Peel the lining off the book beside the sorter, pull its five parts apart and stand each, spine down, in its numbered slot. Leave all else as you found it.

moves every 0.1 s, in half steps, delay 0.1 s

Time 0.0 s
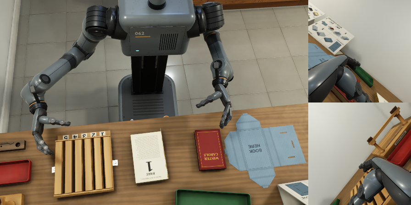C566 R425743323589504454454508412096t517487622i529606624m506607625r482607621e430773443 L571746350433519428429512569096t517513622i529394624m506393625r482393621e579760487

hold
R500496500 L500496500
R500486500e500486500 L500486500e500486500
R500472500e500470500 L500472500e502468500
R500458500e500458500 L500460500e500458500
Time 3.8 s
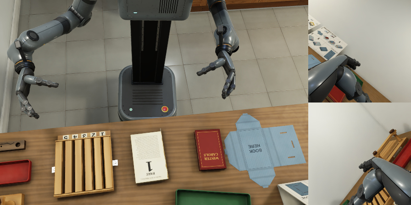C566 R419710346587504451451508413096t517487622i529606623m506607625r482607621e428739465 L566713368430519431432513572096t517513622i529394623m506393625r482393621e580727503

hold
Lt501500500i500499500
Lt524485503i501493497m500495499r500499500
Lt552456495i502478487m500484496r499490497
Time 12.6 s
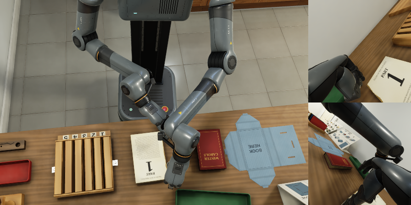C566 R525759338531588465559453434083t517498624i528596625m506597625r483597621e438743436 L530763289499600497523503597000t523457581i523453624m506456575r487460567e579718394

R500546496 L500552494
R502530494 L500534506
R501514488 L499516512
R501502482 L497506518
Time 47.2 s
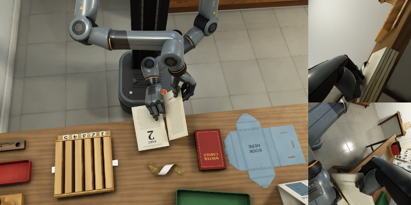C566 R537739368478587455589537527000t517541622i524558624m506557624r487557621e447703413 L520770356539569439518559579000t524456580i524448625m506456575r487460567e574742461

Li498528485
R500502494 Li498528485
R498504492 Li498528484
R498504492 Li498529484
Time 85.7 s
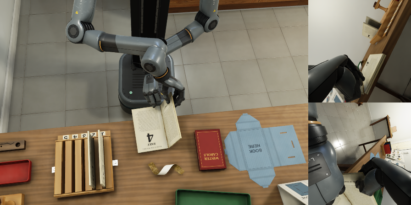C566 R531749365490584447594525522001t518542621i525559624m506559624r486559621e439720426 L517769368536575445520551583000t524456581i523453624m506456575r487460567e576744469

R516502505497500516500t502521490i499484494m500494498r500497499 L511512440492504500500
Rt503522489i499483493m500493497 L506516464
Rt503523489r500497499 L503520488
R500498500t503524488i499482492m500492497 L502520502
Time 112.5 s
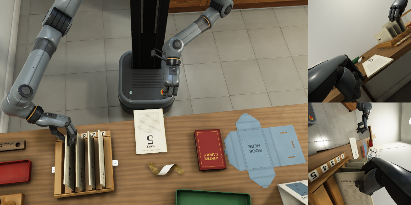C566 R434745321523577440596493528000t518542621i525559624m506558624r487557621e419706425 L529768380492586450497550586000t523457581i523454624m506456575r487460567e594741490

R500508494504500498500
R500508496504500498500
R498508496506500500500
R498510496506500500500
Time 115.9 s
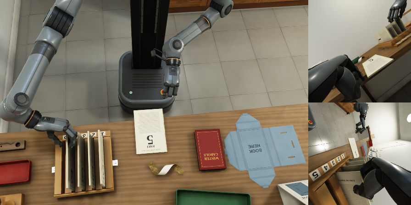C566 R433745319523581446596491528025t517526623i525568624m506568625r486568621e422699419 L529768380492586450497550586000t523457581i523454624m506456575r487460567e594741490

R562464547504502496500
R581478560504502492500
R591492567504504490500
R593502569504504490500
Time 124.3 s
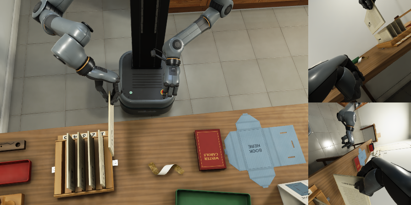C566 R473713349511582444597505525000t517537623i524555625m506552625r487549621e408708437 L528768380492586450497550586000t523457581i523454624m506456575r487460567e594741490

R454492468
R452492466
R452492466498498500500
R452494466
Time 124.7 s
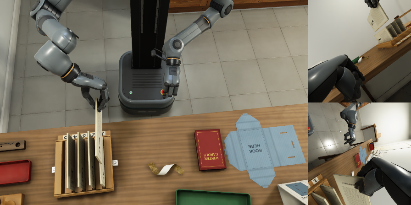C566 R463711341511582443596506527000t517537623i524555625m506552625r487549621e407705434 L529768380492586450497550586000t523457581i523454624m506456575r487460567e594741490

R454494466
R454494468498500502500t505532484i498478489r500494497
R452492468498498502500
R452492468498498500500
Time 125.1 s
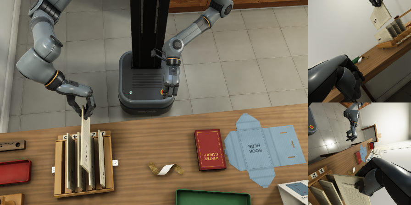C566 R453710334511581443596506528000t517537623i524555625m506552625r487549621e408701431 L529768380492586450497550586000t523457581i523454624m506456575r487460567e594741490

R451494470
R449498471498500500500
R447502475
R447504477
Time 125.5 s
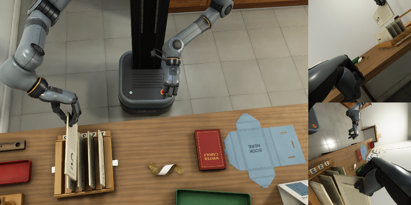C566 R442710327512581443596506529000t518537623i524555625m506552625r487548621e409697428 L529768380492586450497550586000t523457581i523454624m506456575r487460567e594741490

R445506477
R439522475
R435540475
R457552486498500502500
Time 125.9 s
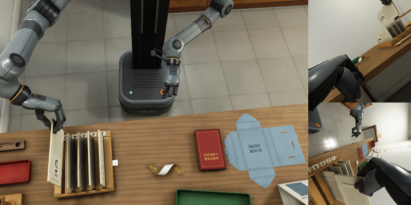C566 R429713322512581443596506529000t518537623i524555625m506551625r487548621e411693424 L529768380492586450497550586000t523457581i523454624m506456575r487460567e594741490

R484556497496500502500
R498556502494500500500
R500556504494500500500
R500562506490500500500
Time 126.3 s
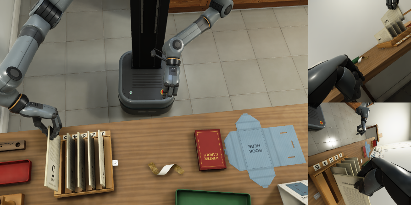C566 R425725321513579440595507529000t518537623i524555625m506551625r487548621e412695424 L529768380492586450497550586000t523457581i523454624m506456575r487460567e594741490

R502564506486500499500
R500540504
hold
R500498502
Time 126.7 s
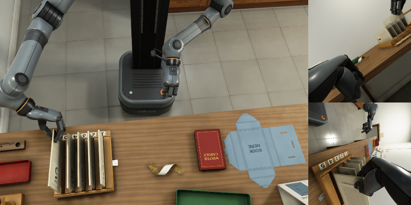C566 R425736322513575436595508529000t518537623i524555625m506551625r487548621e411702429 L528768380492586450497550586000t523457581i523454624m506456575r487460567e594741490

hold
hold
R500504502496498500500
R502508504494498500500
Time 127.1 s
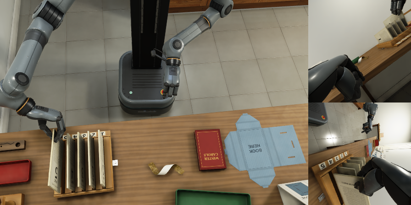C566 R425736322513575435595508529000t518537623i524555625m506551625r487548621e411703429 L529768380492586450497550586000t523457581i523454624m506456575r487460567e594741490

R504510506494498500500
R502508504
R502510502
R500512502
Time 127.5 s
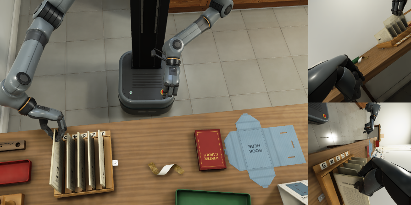C566 R426738323514573433595509530000t518537623i524555625m506551625r487548621e410705431 L529768380492586450497550586000t523457581i523454624m506456575r487460567e594741490

R500512502
R500510502
R500510504
R500510504
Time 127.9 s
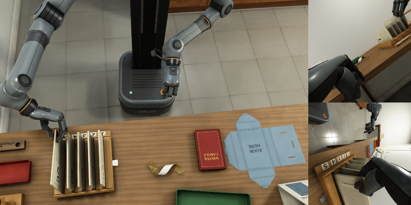C566 R426741323514573433595509529000t518537623i524554625m506551625r487548621e411705431 L528768380492586450497550586000t523457581i523454624m506456575r487460567e594741490

R500510502
R498510502500500498500
R498510502502500498500
R500510500
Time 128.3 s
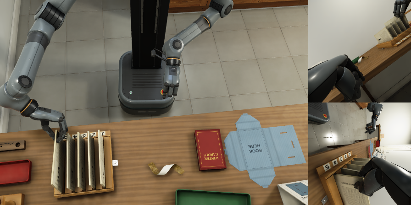C566 R425743323514573434595508530000t518537623i524554625m506551625r487548621e411706432 L529768380492586450497550586000t523457581i523454624m506456575r487460567e594741490

R500510498502500500500t503532484
R500510496504500498500
R498508496504500498500
R500508496504500500500
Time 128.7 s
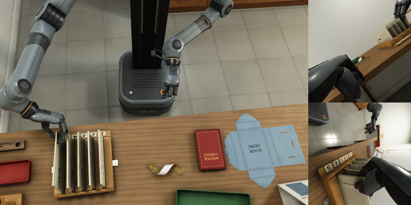C566 R425746323515575436595507530000t517537623i524554625m506551625r487548621e412706430 L529768380492586450497550586000t523457581i523454624m506456575r487460567e594741490

R500508494504500500500
R500510494506500498500
R500510496506500500500
R500508496504500500500
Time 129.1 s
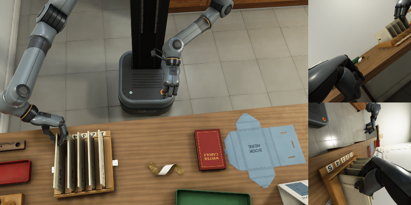C566 R425748322515578439595505530000t517537623i524554625m506551625r487548621e415704427 L529768380492586450497550586000t523457581i523454624m506456575r487460567e594741490

R498508498
R498512500
R500500500
R500498500
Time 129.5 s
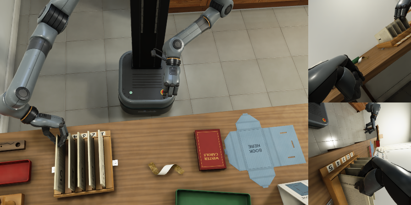C566 R425749321515578440595505531000t517537623i524554625m506551625r487548621e416702424 L529768380492586450497550586000t523457581i523454624m506456575r487460567e594741490

hold
R500500500
hold
hold
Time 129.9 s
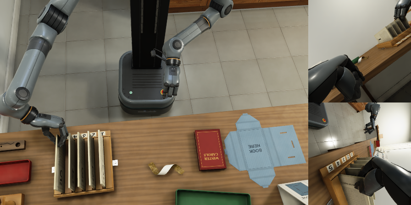C566 R425749321515579440595505530000t517537623i524554625m506551625r487548621e416702425 L529768380492586450497550586000t523457581i523454624m506456575r487460567e594741490

Rt503528488i498480491
Rt501514495i499491496m500495497r500498499
R498500502t500499500i500501500m500501500r500501500
R498500502
Rt500499500i500502500m500502500r500502500
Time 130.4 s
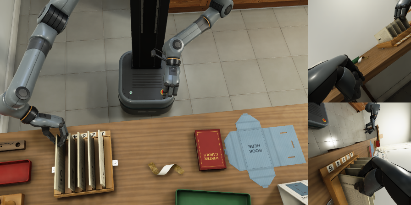C566 R425749322515579440595505530003t517535623i524556625m506553625r487549621e416702425 L529768380492586450497550586000t523457581i523454624m506456575r487460567e594741490

Rt500499500i500502500m500502500r500502500
Rt500497500i500504500m500504500r500504500
Rt500493500i501507500m500510500r499511500
Rt500495500i501506500r499509500
Rt500498500i500503500r499509500
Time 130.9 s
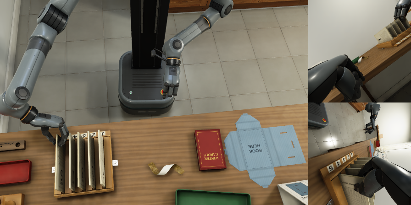C566 R425749322515578440595505530011t517532623i525560625m506557625r487554621e416702425 L529768380492586450497550586000t523457581i523454624m506456575r487460567e594741490

Rm500503500
Rm500502499r500503500
R500500500
R500496500
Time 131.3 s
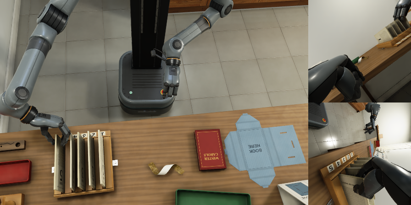C566 R425749322515578440595505530017t517529623i525563625m506563625r486563621e416702425 L528768380492586450497550586000t523457581i523454624m506456575r487460567e594741490

R498490500t499499500i500502500m500503500r500502500
R498470500t499493500i501508500m500510500r499508500
R498448502t500488500i501513500m500515500r499513500
R491436522500500508500t500483500i502516500m500516500r499514500
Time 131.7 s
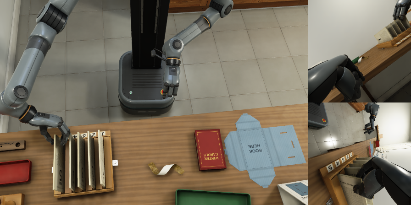C566 R425746322515578440595505530022t517528623i525566625m506567624r486566621e415702425 L528768380492586450497550586000t523457581i523454624m506456575r487460567e594741490

R481438551499500518500t500482500i502517500m500516501r499513500
R472446579497500528500t500483500i502516500m500514501r499515500
R469456595494500532500r499513500
R469466603496500534500
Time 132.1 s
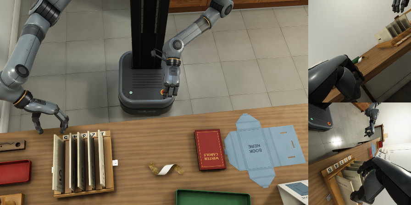C566 R420733331505579439594517530062t517508624i527586625m506587625r484583621e405703436 L529768380492586450497550586000t523457581i523454624m506456575r487460567e594741490

R469468603496500536500
R474472589496498532500
R478476573499498526500
R484486545499500516500
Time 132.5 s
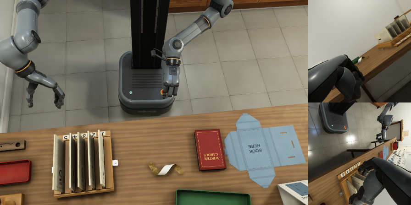C566 R413726352486575436587541529073t517502623i528591625m506591625r483592621e392702456 L528768380492586450497550586000t523457581i523454624m506456575r487460567e594741490

R493496518
R498500500
R500500498502500500500
hold
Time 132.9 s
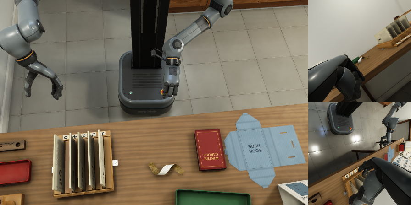C566 R411724358481574435583547529073t517502623i528591625m506591625r483592621e390700462 L529768380492586450497550586000t523457581i523454624m506456575r487460567e594741490

hold
hold
hold
hold
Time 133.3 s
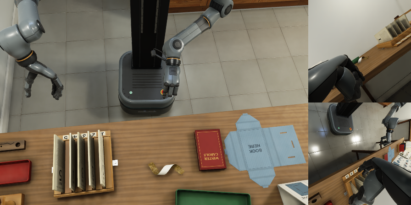C566 R411724358480574436583547529073t517502623i528591625m506591625r483592621e390700461 L529768380492586450497550586000t523457581i523454624m506456575r487460567e594741490

hold
R500500500
hold
hold
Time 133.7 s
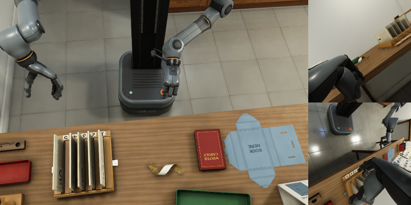C566 R411724358481574436583547529073t517502623i528591625m506591625r483592621e390700461 L529768380492586450497550586000t523457581i523454624m506456575r487460567e594741490

hold
hold
hold
hold
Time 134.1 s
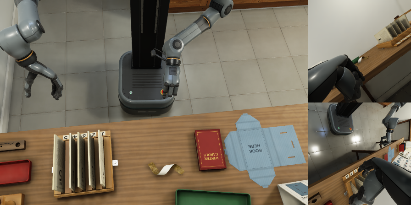C566 R411724358481574436583547529073t517502623i528591625m506591625r483592621e390700461 L529768380492586450497550586000t523457581i523454624m506456575r487460567e594741490

done
